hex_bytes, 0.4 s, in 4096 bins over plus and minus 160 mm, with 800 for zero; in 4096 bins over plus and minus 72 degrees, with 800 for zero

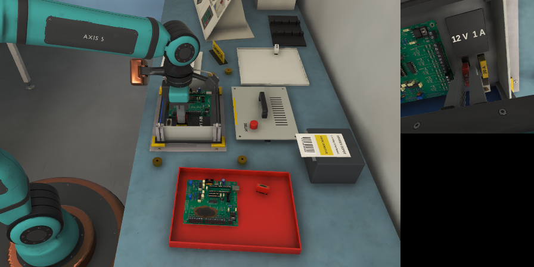R -53 629 699, 0 100 0, -1 0 -100, 7. Camera 671, 0 70 71, 100 0 0

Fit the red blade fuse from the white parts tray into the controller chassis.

80080B929800800800FEF
